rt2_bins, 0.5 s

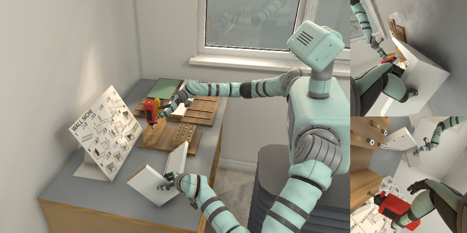R 654 -224 190, 90 26 -36, -25 97 7, 75, tips 13 -5 105, 20 83 105, 5 83 105. L 534 173 111, 84 9 -53, -10 99 1, 11, tips 12 -24 104, 19 -48 105, 5 -48 105. Base. Camera 268 936 912, 22 -82 -52, -97 -25 -2

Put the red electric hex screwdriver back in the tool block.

0 128 128 128 128 128 128 17 128 128 128 128 128 128 128 128 128 109 130 126 132 88 127 255 128 128 128 128 128 128 128 128 128 128 128 128
